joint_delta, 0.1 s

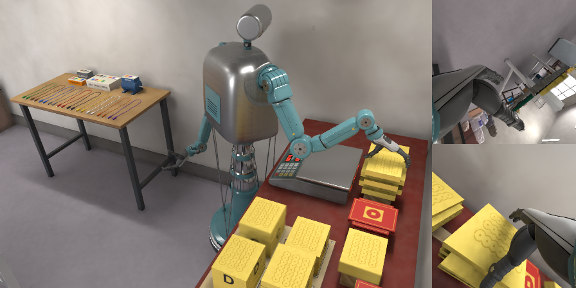R joints 8 28 43 106 11 -91 14, 351 -621 1003, 1 -1 -100, 61 -79 2, 96, tips 15 -34 109, 21 126 110, 4 128 111. L joints -10 12 -123 26 112 -49 13, -379 236 739, -92 2 39, 39 1 92, 96, tips 15 12 123, 21 -106 124, 4 -106 125. Torso joints 401. Base. Camera -744 -1469 1933, 31 78 -54, 91 -41 -7

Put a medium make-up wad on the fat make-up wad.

R496496501495500510499500t500511508i500487510m500488510 L500500500501500500501500 B500500500
